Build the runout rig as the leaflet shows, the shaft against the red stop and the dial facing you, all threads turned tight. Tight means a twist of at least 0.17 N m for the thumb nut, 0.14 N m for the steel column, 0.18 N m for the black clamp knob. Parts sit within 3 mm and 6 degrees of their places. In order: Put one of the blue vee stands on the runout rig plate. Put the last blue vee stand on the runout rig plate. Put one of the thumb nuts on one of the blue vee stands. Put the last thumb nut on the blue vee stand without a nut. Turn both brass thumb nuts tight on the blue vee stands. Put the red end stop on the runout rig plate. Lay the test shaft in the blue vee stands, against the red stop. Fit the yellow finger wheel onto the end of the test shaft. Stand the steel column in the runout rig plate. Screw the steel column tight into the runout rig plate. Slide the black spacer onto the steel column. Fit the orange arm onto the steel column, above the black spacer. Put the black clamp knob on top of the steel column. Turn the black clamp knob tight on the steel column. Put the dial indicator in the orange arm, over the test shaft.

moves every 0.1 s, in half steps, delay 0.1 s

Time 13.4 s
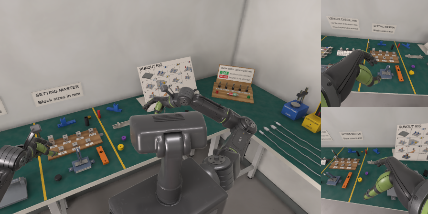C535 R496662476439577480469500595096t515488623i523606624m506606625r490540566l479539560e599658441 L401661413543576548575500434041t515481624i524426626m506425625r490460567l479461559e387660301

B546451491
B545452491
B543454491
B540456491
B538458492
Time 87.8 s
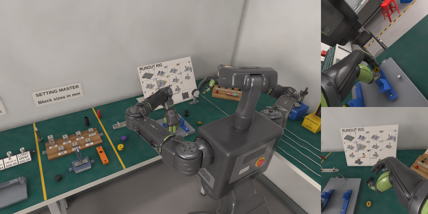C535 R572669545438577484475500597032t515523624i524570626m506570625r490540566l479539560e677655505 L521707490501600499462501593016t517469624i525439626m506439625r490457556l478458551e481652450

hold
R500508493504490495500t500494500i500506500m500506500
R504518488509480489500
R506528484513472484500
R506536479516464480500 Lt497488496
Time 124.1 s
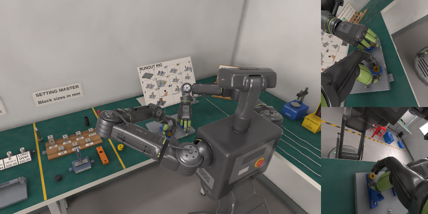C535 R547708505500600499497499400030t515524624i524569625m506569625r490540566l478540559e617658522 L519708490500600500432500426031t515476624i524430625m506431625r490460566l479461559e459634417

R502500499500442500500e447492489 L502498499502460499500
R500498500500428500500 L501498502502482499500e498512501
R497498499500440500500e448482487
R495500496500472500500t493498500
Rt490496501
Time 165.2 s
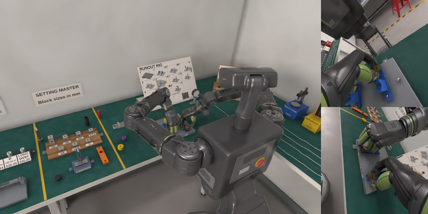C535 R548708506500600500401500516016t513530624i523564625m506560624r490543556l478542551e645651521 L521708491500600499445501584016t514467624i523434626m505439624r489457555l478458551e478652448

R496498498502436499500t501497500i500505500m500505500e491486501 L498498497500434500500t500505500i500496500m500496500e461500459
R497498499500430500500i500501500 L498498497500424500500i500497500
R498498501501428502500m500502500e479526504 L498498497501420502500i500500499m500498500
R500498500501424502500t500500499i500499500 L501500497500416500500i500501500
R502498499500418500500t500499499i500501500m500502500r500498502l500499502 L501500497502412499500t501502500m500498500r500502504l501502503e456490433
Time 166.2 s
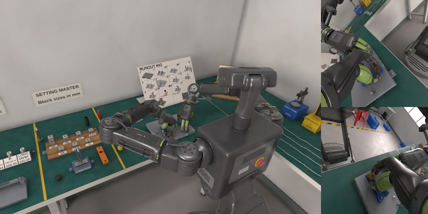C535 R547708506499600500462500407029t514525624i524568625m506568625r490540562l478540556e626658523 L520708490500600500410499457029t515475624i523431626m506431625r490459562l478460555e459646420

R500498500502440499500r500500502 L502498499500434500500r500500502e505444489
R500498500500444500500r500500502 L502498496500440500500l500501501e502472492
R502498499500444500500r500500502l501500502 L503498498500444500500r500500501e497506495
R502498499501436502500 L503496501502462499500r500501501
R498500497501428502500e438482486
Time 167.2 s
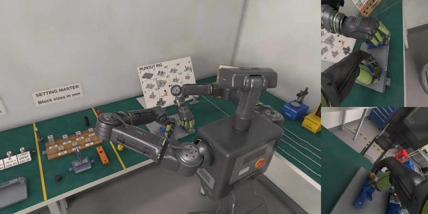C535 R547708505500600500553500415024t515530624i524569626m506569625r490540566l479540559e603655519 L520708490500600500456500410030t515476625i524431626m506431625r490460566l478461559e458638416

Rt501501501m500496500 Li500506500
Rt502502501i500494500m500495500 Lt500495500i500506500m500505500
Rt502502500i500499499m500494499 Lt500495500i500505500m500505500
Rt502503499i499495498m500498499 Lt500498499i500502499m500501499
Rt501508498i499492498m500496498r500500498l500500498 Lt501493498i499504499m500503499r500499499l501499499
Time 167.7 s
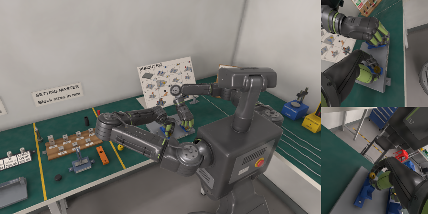C535 R547708505500600500553500415019t514532624i524567626m506565626r490540566l479540559e602655519 L520708490500600500456500410020t515471625i524436626m506437626r490460566l478461559e458638416

Rt502513496i498489498m500493497r500500497 Lt501487496i499507497m500504497r500500497l501500497
Rl501500497 Lt501485495i499508497m499506497l501499497
R501500502501504502500t502513496i498489497m499492497r500500497 L502498499500502500500t501485496i499509497m499506498r500500497
R501500502501522502500r500500497l501501498 L502498499500522500500t502488497i499508498m500503499r500500497l501499498
R503500501501544502500l500500498e535500510 L503498501500546500500t501491498i499507498m500501500l500500498
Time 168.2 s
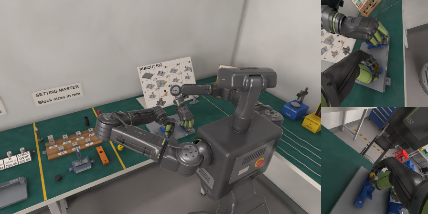C535 R547708505500600499551499414016t515534624i524566626m506564625r490540562l479540556e603655519 L520708490500600500453500411016t515469624i524437625m506440624r490460562l479460556e458638416

R503500501500554500500m500494498r500500497l500500498 L504498499500556500500i499508498r500500497l500500498e503500508
R501500502500560500500m501496499l500500498 L504496499500562500500m500502500l500500498
R503500501501564502500 L502496499500566500500r500499497l500499498
R503500501501566502500r500501497l500501498 L503498498502572499500
R502500499500574500500e565494507 L503498498500580500500e515536541
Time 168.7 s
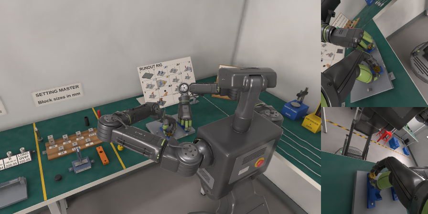C535 R547708506500600500500500400015t514534624i524565626m506563625r490540559l479540553e614656522 L520708490500600500413500450016t515469624i524436626m506439625r490459558l478460553e458642419

R502500499500582500500 L502498499500590500500r500499498l500499498
R502500499500586500500r500501499l500501499 L502496499500594500500e534524566
R501500497500586500500 L501496497502594499500
R501500497500586500500 L501498497502594499500t498490497m500502499r500498499e549510573
R499498496500584500500t503512496i499491497m499498499r499501499 L501498497501594502500t497488496i498509497m500503498
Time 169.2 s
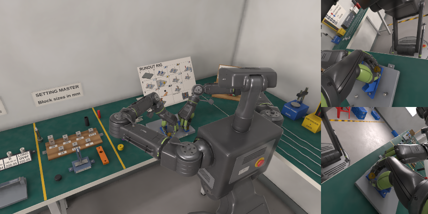C535 R547708506501600500429500430015t513533624i524565626m507562624r490542557l478542551e634654523 L520708490501600500405501532016t518469624i524437626m506440625r490458556l478458551e466650434

R498498497501578502500t504514495m499497499 L499498498501586502500t496486496i498510497
R498500497501572502500t505509497i499493498m500499499r500501499 L498498497498578501500i498511497e549498552
R499498496500570500500t507511497e514488496 L498496497498558501500t497487496
R499498491499570498500t508511497i498492498m500498499e509520499 L495498496501528502500i498512496
R497498492499564498500t509513496i497491497e503542501 L494498494e502500503
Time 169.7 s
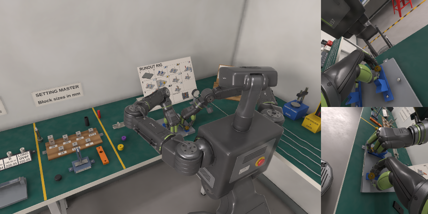C535 R548708507500600500400500493013t510534623i525564625m506561624r490543556l478542551e645647521 L521708491501600499447501585014t514467624i524435626m506441623r490457556l478458551e479650448

R495498496500542500500e498532501 Le500494500
Rt511514496
Ri499492498
hold
Rt509510498i499494499 Lt501492498i499510498m500501500
Rt503504499i499498499 Lt500497499i500503499
Rt500499500i499501500m500501500 Lt500501500i500499500m500499500
Rt500497500i500504500m500504501 Lt500503500i500497500m500497500
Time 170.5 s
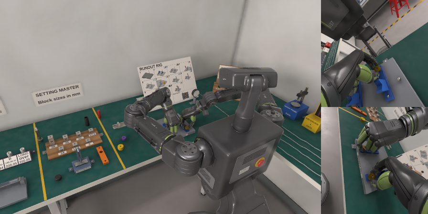C535 R548708507500600500402500518012t510533623i524563625m506558623r490543556l478542551e645653521 L521707491500600500448500585015t514468624i523435626m506441624r490457556l478458551e479650449

Rt501496500i500506500m500506500 Lt500505500i500495500m500495500
Rt505494500m500508501r500500503l501498502 Lt501507500i500495499m500492500r500502504l500501504
Rt507494500m500507501r500499504l500499503 Lt501508500i500498499m501491501l500501503
Rt508494501m500505502r500498507l501498506 Lt502509501m501494502r500502507l501502506
R500498500500500500500t504498501r500499504 Lt502509501i500501500m501498501r500500504l501501503
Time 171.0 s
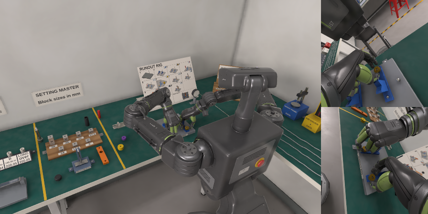C535 R547708506500600500402500518025t510526624i523568625m506565623r490543557l478541552e645653521 L521707490500600500448500586024t514471623i524430626m506434624r490458558l478459553e479650449

R500498500500494500500t501500501r499501504l500500503 L496500501500492500500t502509501r500500504l500500503
R499498498500484500500m500501500r500500502l500500502 L494500502500482500500t502510501m500501500l500500502
R499500498500462500500r500500502l500500502e503486501 L494500502500458500500r500500502
R499500498500440500500 L494502502500434500500t502511502r500500502
R497496499500430500500r500499502 L491502501500422500500l501500501
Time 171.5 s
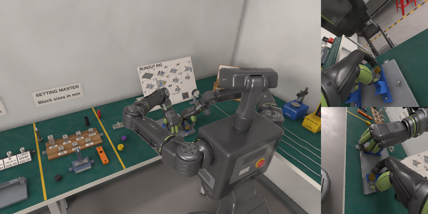C535 R548708506500600500400500503030t516524625i523569625m506569625r490541564l478540558e645652521 L521707490500600500436500577028t515473624i524430625m507430625r490459564l478460558e477650447

R496498498500426500500e479524504 L493500500500418500500t501510501r500501501e451500444
R499498498501422502500 L496500498501416497500t499503500
R502498496501416502500 L501498494502412499500t499495499e454486430
R502498496500412500500 L502498496500408500500t499493499
R501496497500412500500 L501496497500408500500
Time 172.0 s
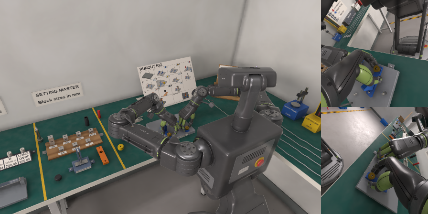C535 R547708506500600500423500436030t515524625i523569625m506569625r490540566l478540559e638657522 L520708491499600500401499511037t516482625i524430625m507430625r490460566l479460559e464649431

R499498498501426502500 L501496497502424499500t499497500e477470448
R499498498501460502500e464502500 L502496496501460497500
hold
hold
hold
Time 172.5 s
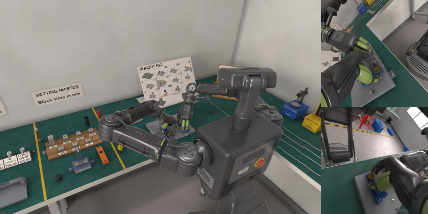C535 R547708506499600500465500406030t515524625i523569625m506569625r490540566l478540559e626659522 L520708490501600500409500459031t515476624i524430625m507430625r490460566l479460559e459643421

hold
hold
L499498496501500502500
hold
L499498498
hold
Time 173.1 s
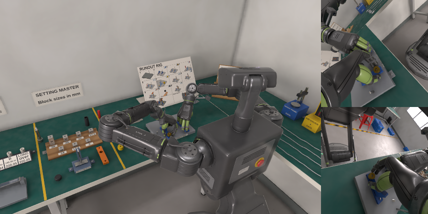C535 R547708506500600500464500407030t515524625i523569625m506569625r490540566l478540559e626659522 L520708490500600500409500459031t515476624i524430625m507430625r490460566l479460559e459643421

hold
Rt500505499i500498500m500497500 Lt500496500i500503500m500504500
Rt500506499i500496500m500496500 Lt500495500i500505500m500505500
Rt500506500m500496500 Lt500495500m500505500
Ri500496500m500496500 Lt500495500i500505500m500505500
Rt499503500i500501500m500496500 Lt500496500i500501500m500504500
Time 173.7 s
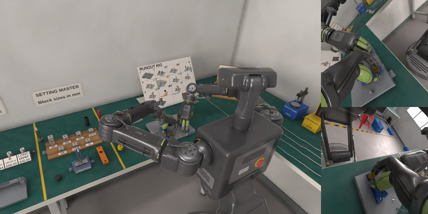C535 R547708506500600500464500407022t516529624i523566625m506565625r490540566l478540559e626659522 L520708490500600500409500459022t515471624i524434626m507435625r490460566l479460559e459643421

Rt499503500m500496500 Lt500498499i500502499m500502499
Rt500508498i500496499m500498499r500500499 Lt501487496i499507498m499506497r500500498l500500499
Rt502514495i499491498m500495497r500500497l500500497 Lt503476490i498513495m499511494r500500497l500500497
Rt502515495i499490498m500495497l501500497 Lt502478492i498512496m499510495
Rt502517494i499489497m500493497r500500497 Lt502478492i498513496m500511496r500500497
Rt503520492i498488496m500492497r500500497l501501498 Lr500500497l501499498
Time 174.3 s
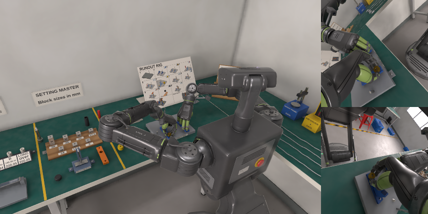C535 R547708506500600500464500407015t515533624i524566625m506561624r490540564l478540557e626659522 L520708490500600500409500459015t515467623i524436625m506438624r490460563l479460557e459643421

R502498496500512500500m500493497l501501498 L503496498500512500500t503477491m500511496l501499498
R504498495500528500500t503521492i498487496m500492497r500500497l500500498 L504496499500526500500t503478491r500500497l500499498
R505496497500534500500t504523491i498486496m500491497r500500497l500500498 L504496499500534500500t502479492m500510495l500500498
R504496495500536500500t506526489i498485496m499490496l500500498 L503496498500538500500t501478492m500509496r500499497l500500498
R502498496500538500500t508528488i497485495m499488495r500501497l500501498e531492499 L503496498500538500500t500476490i498514495m500510495l500499498
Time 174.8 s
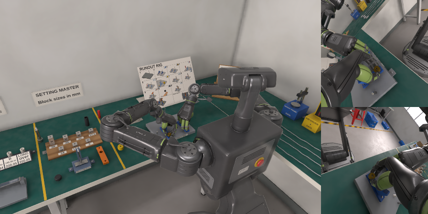C535 R547708506500600500450500414014t512534623i524564625m506561624r490540560l479540554e630659522 L520708490500600500403500475015t517468624i524436625m506439625r491460559l479459554e460646423

R502498496500538500500l500501498 L502496496500536500500t499474489i498515495m499511495
R502496496500536500500t510524490i497487495m500492496 L502496496500536500500m499510495r499499499l500499499
R504496495500536500500t511521492i498488496m500495497r499501499l500501499 L502496496500536500500t496475490i498514495m500509496r499499499
R503496493500536500500t512518494i498489497m500496498 L502496496500538500500t495476490l500500499
R503496493500536500500t513516495i498490497m500497499r499502499 L502496496500538500500
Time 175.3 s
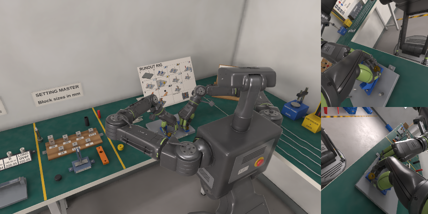C535 R547708506500600500423500436011t509535623i524563625m506558623r490541557l478541551e639657522 L520708490500600500400500509014t520467624i524436625m505440624r490458557l478458552e464649430

R503496493500538500500t513516495i498491497m500498499e518482498 L502496496500538500500t494478491m500508496r500499499e521500532
R500498493500538500500t513514495 L503496493500536500500t494478491
R502498492499538498500t513513496i498491497m500499499 L500496493498536501500t499479492m500505497r500499499
R501496490499536498500t513513496 L500496493498536501500
R501496490500524500500t513516495i498489497m500499500 L499496491501526502500t504481493i498516495m501503499
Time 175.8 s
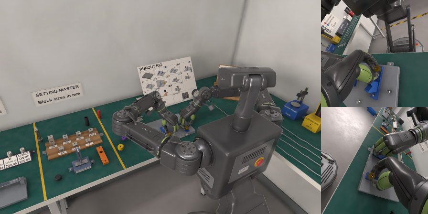C535 R547708507500600500406500467011t511535623i523564625m506557623r490543556l478542551e644653521 L521708491501600500409501542011t511465623i523435625m505444623r490458556l478458551e469650438

Rt514518494i498488496m500497499 Lt506483494m500502500
L493500490498502501500t508488496i499512496m500503499
R498498489t514516494 Lt508492498i499510497
Rt512513496i499489497m500499500 Lt508493499i499509498m500503499
Rt505505499i499496499 Lt508498500i499506498m499500500r500500501l500500501
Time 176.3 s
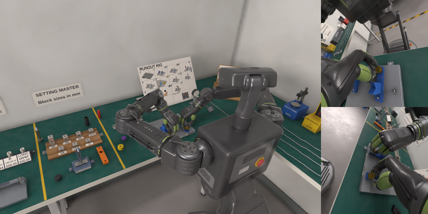C535 R548708507499600500403499477010t511536623i523564625m506557623r490543556l478542551e645653521 L522707491501600500415501553000t508456620i523438625m506445622r490457556l478458551e471651440

Rt500499500i500501500m500501500 Lt507508503i500500499m500493502r500503503l501503503
Rt500497500i499503500m500503500 Lt506517504i501494500m500487502r500502506l501502505
Rt501496500i500505500m500505500 Lt506519504i501493500m501487502r500502509l501502507
Rt505492501i500506500m500509501r500499504l501498502 Lt508522504i501493501
Rt507492501i501502500m500510501l500499502 Lt509520503i500497500
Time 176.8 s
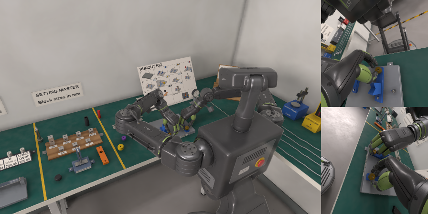C535 R547708506499600500403499477020t508530623i523568625m506562623r490543556l478542551e645653521 L521707490501600500415501553020t511468623i524432625m506432625r490460563l479461557e471651440

Rt508493501r500498507l501498506 Lt506510501l500500502
Rt504496500m501503501l500500504 Lt501500500
R502498499500496500500t501500500r500501503l500499502 L499498498501494502500t498495500
R502498499500488500500r500500502l500500502 L499498498501488502500
R501498497502464499500m500499500r500500502 L499500498500464500500t498497500
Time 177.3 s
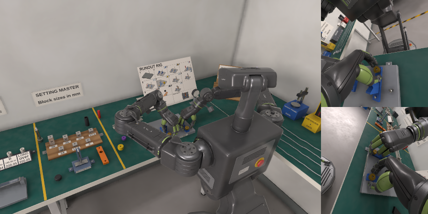C535 R547708506500600500403500474031t516523624i524569625m507570625r490541563l478540556e645653521 L520708490500600500414500550033t516478625i524431625m507430625r490460566l479461560e470651440

R499498498502438499500t499501500 L499500496500438500500t499498500
R499498498500424500500l500500502e477514506 L498498497500422500500e461482442
R499498498500418500500r500499501 L498498497500418500500
R499498498500416500500l501500501 L501498497502418499500
R501500497500416500500l501499501 L502498496502418499500e475472444
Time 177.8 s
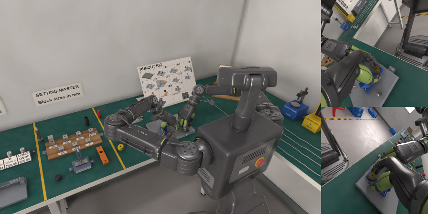C535 R547708506500600500437500422030t515524624i524569625m507569625r490540566l478540559e636656522 L520708490500600499401500489030t515476625i524431625m507430625r490460566l479461560e462648428

R502498499501422502500 L501496497500422500500
R502496499501428502500 L503496498500428500500e497444473
R502498499500440500500e442494495 L503496498500440500500
R502498499500468500500 L503498498500466500500
R500498500502490499500
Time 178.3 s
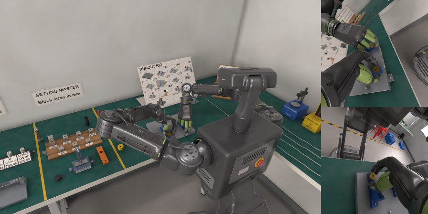C535 R547708505500600499497499400030t515524624i524569625m507569625r490540566l479539560e618659522 L520708490500600500427500431030t515476625i524431625m507430625r490460566l479461560e459636418

hold
hold
R503498498t500504500i500495500m500495500 Lt500495500i500507500m500505500
Li500509500
Rt500504500i500495500 Lt500495500i500504500m500505500
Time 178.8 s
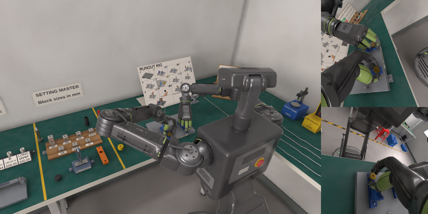C535 R547708506500600500499500400026t515526624i524567625m507567625r490540566l479539560e616658522 L520708490500600500429500430025t515473625i524434625m507433625r490460566l479461560e459635418

Rt500504500i500495500m500495500 Lt500495500i500502500m500505500
Rt500504500i500499500 Lt500498499m500501500
Rm499500500 Lt501488496i499507498m499504498r500499498l500500498
Ri499497499m500498499 Lt502481493i498511497m499508496r500500497l501500497
Rt501514495i498490497m499492496r500501498l500501498 Lt502478492i498512496m499510495
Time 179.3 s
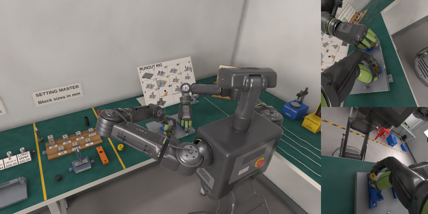C535 R547708505500600500499500400019t515530624i524565626m506564626r490540566l479539560e617658522 L520708490500600500428500430017t515469624i524437625m506437625r490460565l478461559e459635418

Rt503525490i497484495m500486494r500500497l501500497 Lt502478492i498513496m500510496r500500497l501499497
Ri498485495 Lt503476491i498514495m500511495r500500497
Rt502518493i498488496m500490496r500500497l501501497 Lm500511496l501500498
Rt502518494r500500497l501500497 Lr500500497l500500498
R502498499500506500500t501517494 L500496500500504500500l500500498
R503498498501520502500m499491496r500500497l500500498 L501496502500518500500m499510496r500499497l500500498
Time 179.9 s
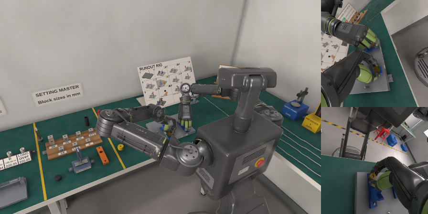C535 R547708505500600500499500400015t515532623i524563625m507562625r490540562l479540556e617658522 L520708490500600500428500430015t515468624i524438625m506438624r490460561l479460555e459635418

R503496498501530502500t501516495i498489497m499491497l500500498 L501496502500530500500
R503496498500536500500t503518494r500501497l500500498 L501494502500536500500t502475490r500499498l500499498
R502496499500536500500t505520493m500490496l500501498 L503494501502538499500
R500498500500536500500t506522492i498489496m500489495r500501498 L503494501502538499500t499477491m500507496r499499499e505522518
R500498500500538500500t508521493 L502494499502538499500
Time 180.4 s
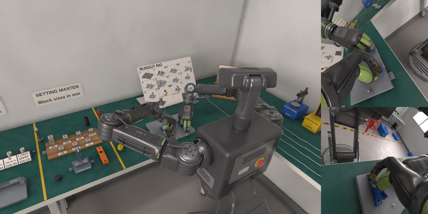C535 R548708505500600500472500404015t511532623i524561625m506563625r490540558l479540553e624659522 L520708490500600500413500451015t519468624i524438625m505440624r490459557l479460552e459642420

R502496499501538502500t508519493i498490496r500501499l500501499e532492501 L503494498500538500500t496478492i498513496m501506497r499499499l500499499
R502496499501536502500t509518494m499490496 L503494498500538500500t495479492i498514495r500498499
R503496498500536500500t510518494r500501499l500501499 L503494498500536500500t493479492
R502498496500538500500r499501499 L503496498500536500500t491480493
R502496496500538500500t512518494 L502494496500538500500m501505498e515508531
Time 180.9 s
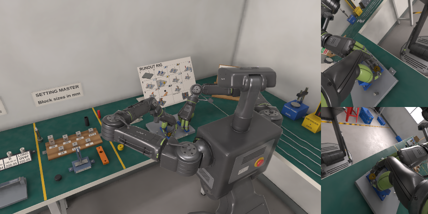C535 R547708506500600500444500417014t510533623i524562625m506561625r490541557l478541551e633658522 L520708490500600500402501481014t522467624i525436626m505440624r490457556l478458551e461647425

R504496495500536500500m500493497r500501499 L504494495500538500500t491481493m501504498
R502498496501536502500 L503496493500538500500t496482493
R502498496500532500500 L502496492498532501500t503486495i497514495m500502499
R503498493500518500500 L500498493498518501500t507488497i497516495m500503499
L496502493t509490497i498511497m499504499
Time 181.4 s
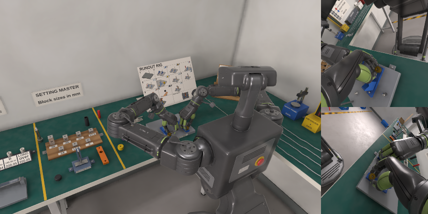C535 R548708506500600500418500443014t512532623i524562625m506561625r490543556l478542551e640656522 L521707491501600500402501518004t507460620i524438625m506443623r490457556l478458551e465649432

R501498494 Li498509498
Rt512518494i497488496 Lt508492498m500502499
Rt508512497i498492498m500495498 L496504493t505495499i499506499m500501500
Rt502503500i500498500m500499500 Lt501499500i500502499m501500500
Rt500499500i500501500m500502500 Lt500502500i500499499m500498500
Rt500497500i500504500m500504500 Lt500504500i500497499m500496500
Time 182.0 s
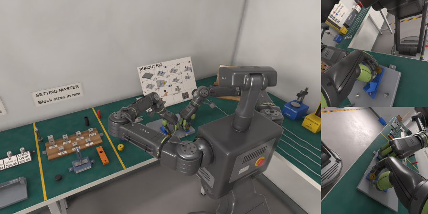C535 R548708506499600500416499445016t511531624i524563626m506562625r490543556l478542551e641656521 L521707491501600500402501520003t508459621i524439626m506444623r490457556l478458551e465649433

Rt501494500i500506500m500506500r500500501l500500501 Lt501509501i500494500m500492501r500501501l500500501
Rt503494500i500506500m500507500r500499503l500499504 Lt505515503i500492500m500489501r500502504l500501503
Rt504495500i500503500m500504500r500497505l501497504 Lt508519504i500495501m500491502r500501503l501503504
Rt503498500r500498506l500499504 Lt509517503r500502506l500501504
Rr500499503 Lt506508502r500500504l500501502
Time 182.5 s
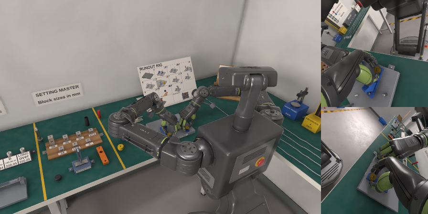C535 R548708505499600500416500445029t513525624i524569626m506569625r490541558l478540554e641656521 L520707490501600500402501520025t511472623i524431625m506433624r490458559l478460553e465649433

Rr500500502l500500502 Lt501500501r500500504l500500502
R502498499500498500500i499500500r500500502 Lt499496500m500499500r500500503
R502498499500494500500l501500502 L501498497500494500500r500500502l501500502
R499498498500478500500r500500502 L499500498500478500500r500500502e491490482
R499498498502446499500r500500502l500500502e458504506 L499502498501446502500r500500502l501500502
